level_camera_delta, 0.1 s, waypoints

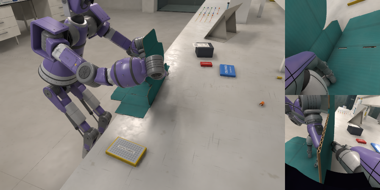R 36 486 827, -23 94 26, 50 -11 86, 30, tips 56 104 73, 27 144 97, 4 153 102, -18 145 97. L 22 562 988, 0 100 0, -48 0 88, 39, tips 15 -20 124, 21 -73 125, 4 -75 125, -12 -75 122. Base. Camera 1479, -1 55 83, 100 2 0

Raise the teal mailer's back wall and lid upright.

R501500499500500499501t504499501i500499500m500501500r500499501 L498511501501501501505t500501500i502496501m500498501r500499500 B500500500
